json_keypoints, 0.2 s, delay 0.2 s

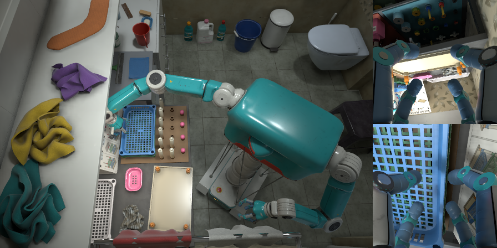R 373 -673 106, -11 16 -98, -13 -98 -14, 44, tips 0 -29 123, 29 0 123, 0 28 123, -29 0 123. L 354 79 125, 37 -53 -76, 46 82 -34, 50, tips 0 32 123, 32 0 123, 0 -32 123, -32 0 123. Base. Camera 601 -95 1316, -35 -24 -91, -59 81 1
{"right": {"points": [386.1, -692.4, 224.1, 376.8, -642.2, 110.9, 368.7, -704.7, 101.8], "thumb": [0.0, -28.7, 123.2], "index": [28.5, 0.0, 123.3], "middle": [0.0, 28.5, 123.1], "ring": [-28.6, 0.0, 123.0]}, "left": {"points": [308.9, 142.3, 216.2, 369.7, 107.8, 112.6, 337.4, 50.3, 136.5], "thumb": [0.0, 31.9, 123.3], "index": [31.9, 0.0, 123.4], "middle": [0.0, -31.6, 123.0], "ring": [-32.0, 0.0, 123.2]}, "base": [0.0, 0.0, 0.000]}

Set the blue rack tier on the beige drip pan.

{"right": {"points": [382.2, -700.9, 204.1, 372.1, -656.9, 90.1, 365.6, -707.1, 82.7], "thumb": [0.0, -21.4, 123.3], "index": [21.3, 0.0, 123.4], "middle": [0.0, 21.7, 123.2], "ring": [-21.8, 0.0, 123.1]}, "left": {"points": [308.7, 142.4, 216.1, 369.7, 108.0, 112.5, 337.2, 50.2, 136.5], "thumb": [0.0, 31.7, 123.2], "index": [32.1, 0.0, 123.5], "middle": [0.0, -32.4, 122.9], "ring": [-31.5, 0.0, 123.2]}, "base": [0.1, 0.0, 0.000]}
